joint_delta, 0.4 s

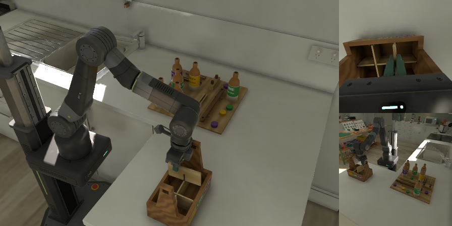R joints -2 35 75 1 75 6, 569 -48 1040, -10 1 -100, 7 100 0, 4. Torso joints 476. Camera 827 -724 1924, -29 70 -65, 92 39 0

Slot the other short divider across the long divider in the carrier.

R501536478504524498496
